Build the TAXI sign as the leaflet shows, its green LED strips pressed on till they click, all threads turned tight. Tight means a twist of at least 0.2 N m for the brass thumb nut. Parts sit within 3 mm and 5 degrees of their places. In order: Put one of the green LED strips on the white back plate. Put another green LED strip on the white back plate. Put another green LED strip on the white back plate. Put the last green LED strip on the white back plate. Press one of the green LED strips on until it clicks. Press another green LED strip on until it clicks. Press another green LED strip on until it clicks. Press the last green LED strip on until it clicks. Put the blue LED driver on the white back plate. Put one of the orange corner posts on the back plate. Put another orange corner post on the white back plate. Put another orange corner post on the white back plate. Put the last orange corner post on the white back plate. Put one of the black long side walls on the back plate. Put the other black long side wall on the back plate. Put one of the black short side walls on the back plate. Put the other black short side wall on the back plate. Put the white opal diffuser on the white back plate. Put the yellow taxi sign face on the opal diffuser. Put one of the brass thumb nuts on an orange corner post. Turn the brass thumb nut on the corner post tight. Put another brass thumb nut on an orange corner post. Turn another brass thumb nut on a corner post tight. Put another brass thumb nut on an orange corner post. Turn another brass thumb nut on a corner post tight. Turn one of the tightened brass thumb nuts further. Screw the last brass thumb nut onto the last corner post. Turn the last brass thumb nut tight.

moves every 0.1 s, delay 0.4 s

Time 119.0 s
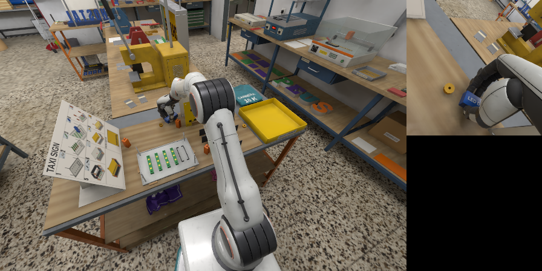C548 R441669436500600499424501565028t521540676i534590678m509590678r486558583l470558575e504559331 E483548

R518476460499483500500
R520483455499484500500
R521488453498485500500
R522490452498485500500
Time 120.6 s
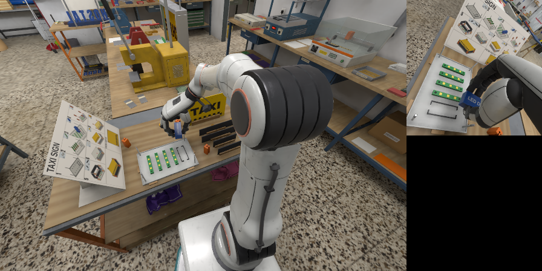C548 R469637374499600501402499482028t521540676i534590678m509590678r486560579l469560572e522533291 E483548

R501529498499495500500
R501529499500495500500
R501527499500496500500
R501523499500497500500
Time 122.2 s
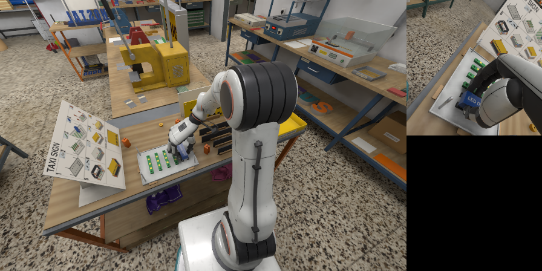C548 R472665365497600498409497459028t521540676i534590678m509590678r486560579l469560572e520538305 E483548

Rt502513497i499493498m500494498
Rt501500500i500499500m500499500
Rt500499500i500501500m500501500
Rt500499500i500502500m500502500
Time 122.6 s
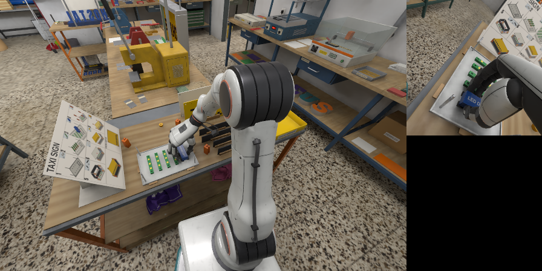C548 R472667365497600498409496460029t522540677i534590678m509590678r486560579l469560572e519539307 E483548

Rt500499500i500502500m500502500
Rt500498500i500502500m500503500
Rt500495500i500507500m500505500r500500504l501497503
Rt500496500i500506500r500498505l500498504
Rt500499500r500498510l501497508
Rl501499505
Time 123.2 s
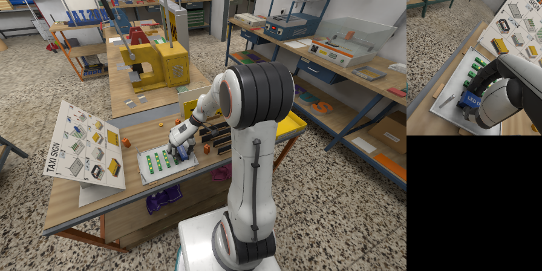C548 R472667365497600498409496459034t522538677i534593679m509593678r486560579l469560572e519539306 E483548

Ri500500499
Rr500500503l500500502
Rr500500503l500500502
Rl500500502
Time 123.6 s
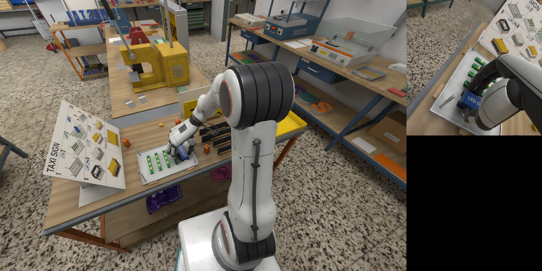C548 R472667365497600498409496459043t521534677i534599679m509598678r486558588l469556579e519539307 E483548

Rr500499502l501500502
R501493500500502500500
R503481500500506500500l501499502
R506473500500511500500
R510472501500515500500
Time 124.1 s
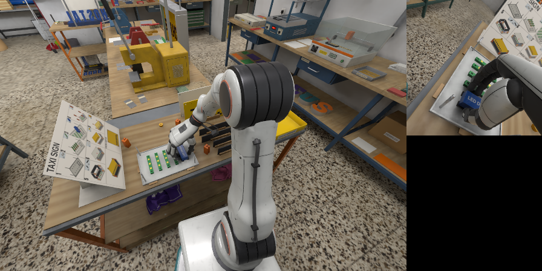C548 R472667365497600498409496459042t522535677i534599678m509598678r486558593l469556582e519539307 E483548

R514477503500517499500t500504500i500496500m500496500
R517485504500518499500
R519491505500518500500t500501500i500501500m500499500
R520494505500517500500t500506499i499498500m500497499r500500498l500500499
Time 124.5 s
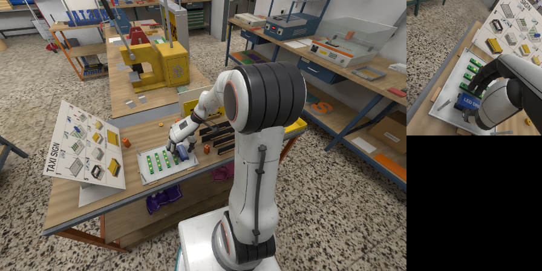C548 R473661365497600498405496468042t522535677i534599678m509598678r486557594l470555585e521536301 E483548

R521495505500517499500t500501500i500498500m500500499r500501500l500501500
R520496505500517499500t500504499i500498500m500497499r500500499l500500499
R520496505500518499500t499498500m500501500r500500501l500500501
R520495505500518499500
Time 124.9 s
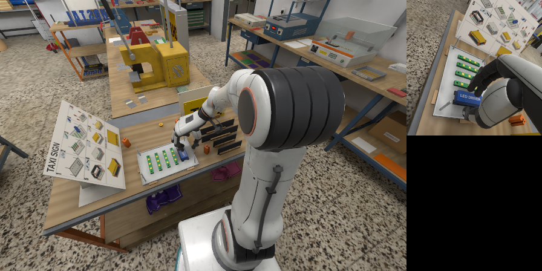C548 R480654367497600499400497494036t522538677i534596678m509594678r486557594l470555585e525533290 E483548

R520496505500517498500
R520496505500517498500
R519498505500517499500
R518502504501517499500
